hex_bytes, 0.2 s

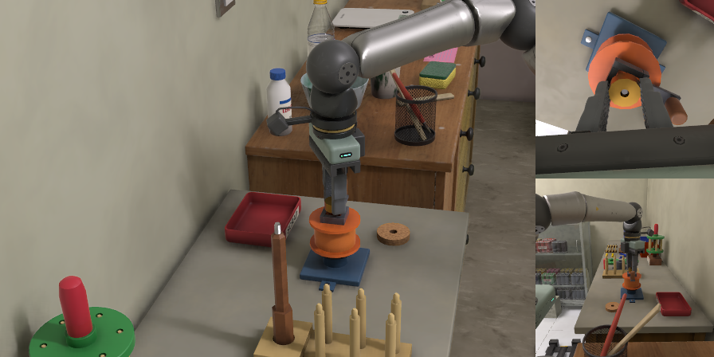R 72 631 1094, 0 100 0, -24 0 97, 30. Camera 1518, -3 47 88, 100 5 0

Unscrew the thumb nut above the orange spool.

8008008008008007F5FF7
